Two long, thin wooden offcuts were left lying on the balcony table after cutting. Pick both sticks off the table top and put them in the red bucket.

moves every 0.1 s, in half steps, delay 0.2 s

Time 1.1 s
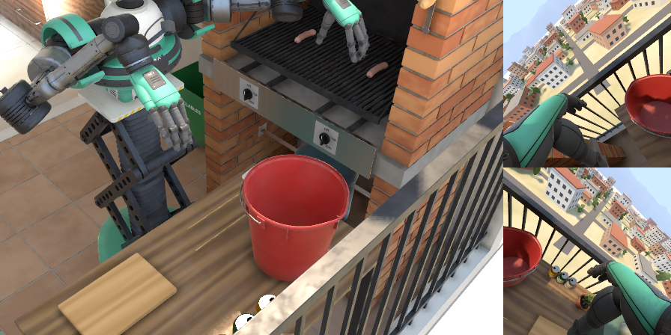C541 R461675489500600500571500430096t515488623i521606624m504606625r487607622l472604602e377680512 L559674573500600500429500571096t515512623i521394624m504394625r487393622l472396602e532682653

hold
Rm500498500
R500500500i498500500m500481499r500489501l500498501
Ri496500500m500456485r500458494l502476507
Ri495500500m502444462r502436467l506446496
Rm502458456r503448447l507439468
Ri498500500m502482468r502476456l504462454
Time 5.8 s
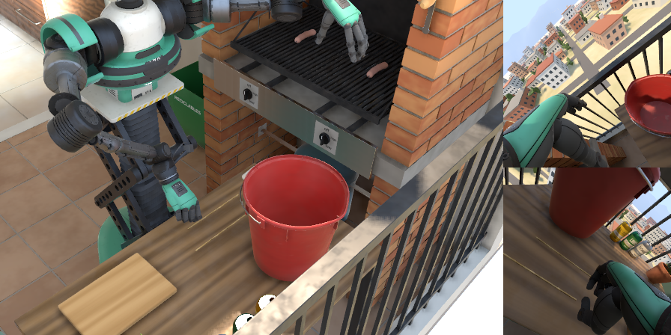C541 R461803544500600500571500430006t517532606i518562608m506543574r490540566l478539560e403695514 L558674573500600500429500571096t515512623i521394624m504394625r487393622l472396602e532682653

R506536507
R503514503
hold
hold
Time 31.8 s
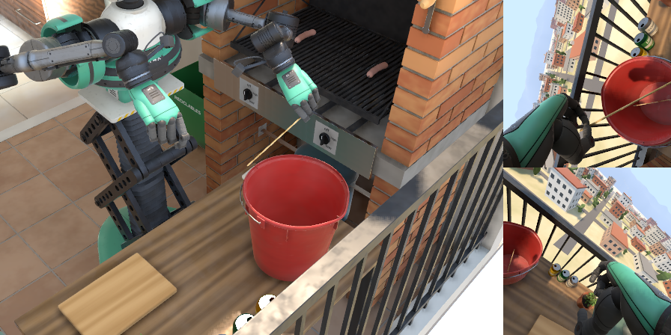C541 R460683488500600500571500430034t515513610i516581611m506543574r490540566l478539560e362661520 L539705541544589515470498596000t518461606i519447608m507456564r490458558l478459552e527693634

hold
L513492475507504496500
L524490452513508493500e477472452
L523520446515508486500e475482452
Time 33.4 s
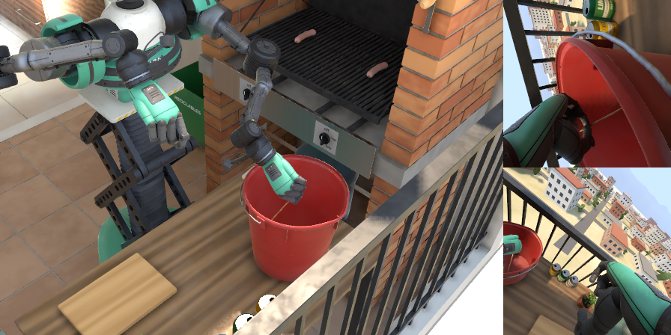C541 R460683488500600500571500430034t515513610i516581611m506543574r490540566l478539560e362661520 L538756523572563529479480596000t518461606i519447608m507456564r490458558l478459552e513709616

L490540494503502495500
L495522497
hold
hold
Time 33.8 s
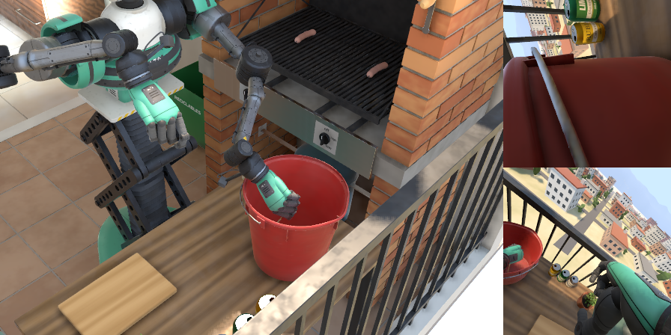C541 R460683488500600500571500430034t515513610i516581611m506543574r490540566l478539560e362661520 L536766521575559530479478595000t518461606i519447607m507456564r490458558l478459552e508713612

hold
L500500500t500498500i501503498
Lt500499500i500501499
Lt500501500i500499500
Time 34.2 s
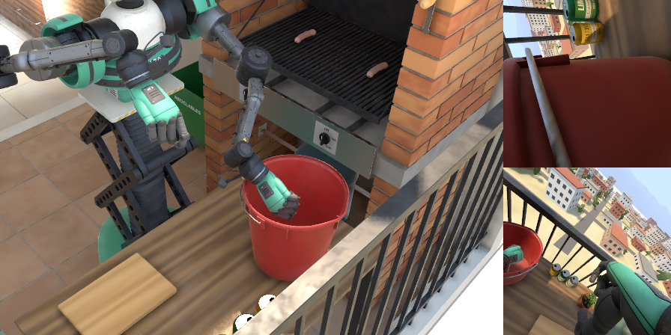C541 R460683488500600500571500430034t515513610i516581611m506543574r490540566l478539560e362661520 L536767522575559529480478595000t518461606i519447607m507456564r490458558l478459552e507713612

Lt500502500
L498496500t500503500i500498500
L500490500t500503500i499496500m500500501
L501474504t500508500i499490500m500501505r500500503l500501503
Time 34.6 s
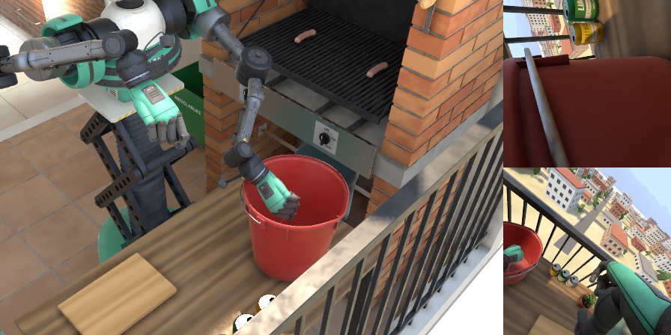C541 R460683488500600500571500430034t515513610i516581611m506543574r490540566l478539560e362661520 L536767522575559529480478595000t518462606i519447608m507456564r490458558l478459552e507713612

L503456512498498502500t499513500i498486500m500500506r500500504
L505434521495494507500t499516501i498483500m500500506r500502506l501502505
L509416531492492510500t497517504i497483503m500500505e542466532
L510404539490490510500t498512503i498488503r500502503l501501503e545462539
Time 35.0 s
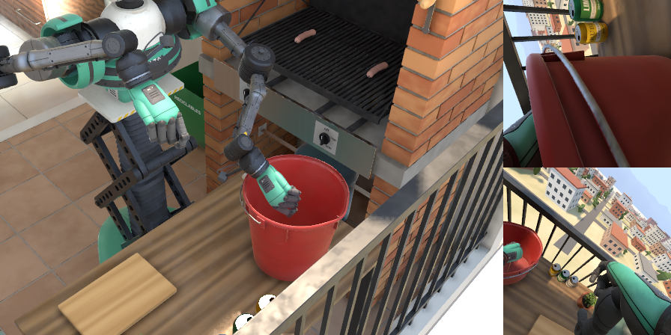C541 R460683488500600500571500430034t515513610i516581611m506543574r490540566l478539560e362661520 L536760523574560529479479596012t517472606i518435608m507456569r490458561l478460555e510712614

L512396545488488513500m500500503r500500502e544462544
L512398553487486515500r500500502l500500502e544466550
L513400561487484517500
L516404566485482518500
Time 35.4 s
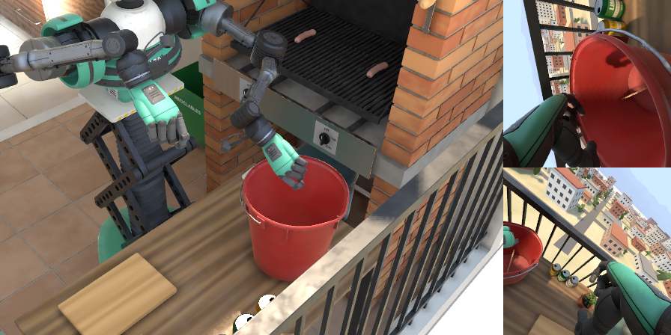C541 R460683488500600500571500430034t515513610i516581611m506543574r490540566l478539560e362661520 L538741531567569529474485595033t515486610i515420611m507456574r490460565l479461558e519705621

L517408570484482520500
L517414568486482519500
L514422564488484519500
L512434553489486515500
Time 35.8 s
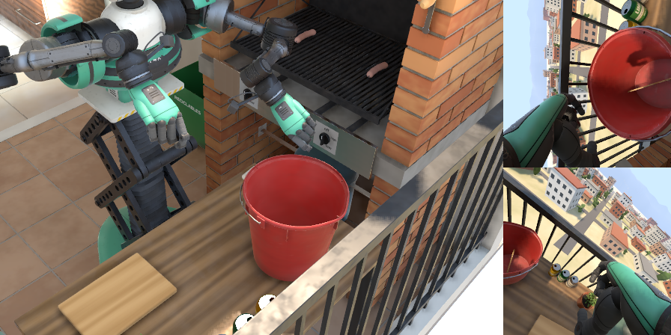C541 R460683488500600500571500430034t515513610i516581611m506543574r490540566l478539560e362661520 L540722545554580527465492593034t515487610i515420611m507456574r490460566l479461560e526699633

L509450541492488512500
L505472521
L502490508498498502500
hold
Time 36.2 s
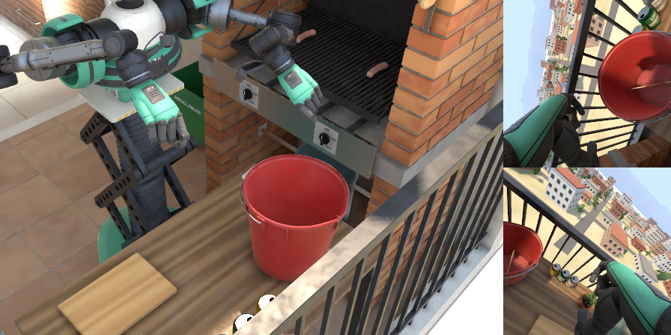C541 R460683488500600500571500430034t515513610i516581611m506543574r490540566l478539560e362661520 L542710555543587526457495590034t515487610i515420611m507456574r490460566l479461560e530696642

hold
hold
hold
L500498500
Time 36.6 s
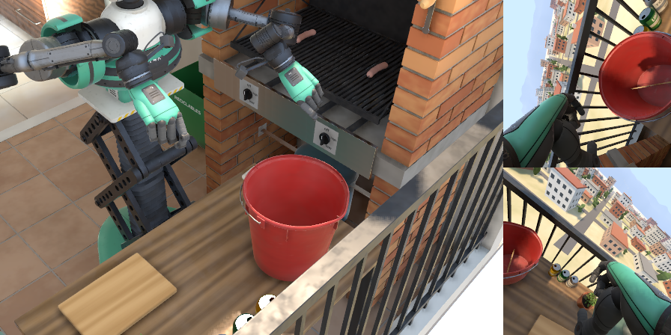C541 R460683488500600500571500430034t515513610i516581611m506543574r490540566l478539560e362661520 L542710555543587525457495590034t515487610i515420611m507456574r490460566l479461560e530696642

hold
hold
hold
hold
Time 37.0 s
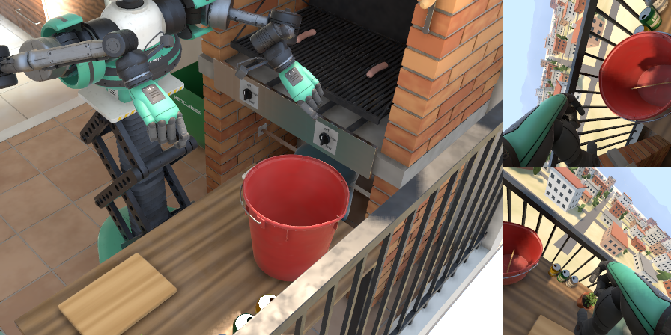C541 R460683488500600500571500430034t515513610i516581611m506543574r490540566l478539560e362661520 L542710555543587525457495590034t515487610i515420611m507456574r490460566l479461560e530696642

hold
hold
hold
hold
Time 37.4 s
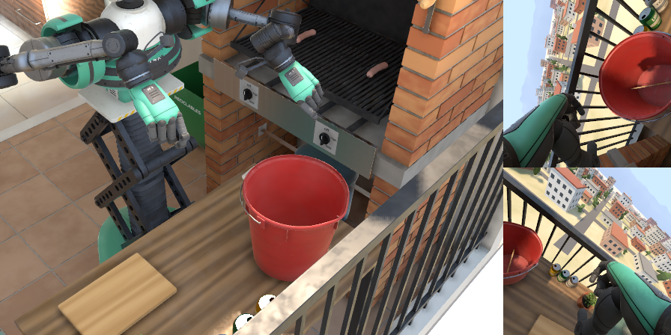C541 R460683488500600500571500430034t515513610i516581611m506543574r490540566l478539560e362661520 L542710555543587525457495590034t515487610i515420611m507456574r490460566l479461560e530696642

hold
hold
hold
hold
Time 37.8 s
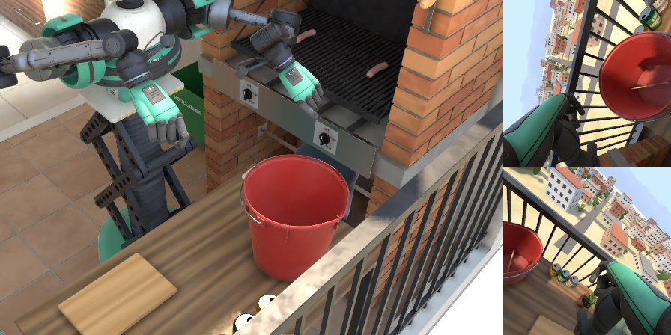C541 R460683488500600500571500430034t515513610i516581611m506543574r490540566l478539560e362661520 L542710555543587525457495590034t515487610i515420611m507456574r490460566l479461560e530696642

done
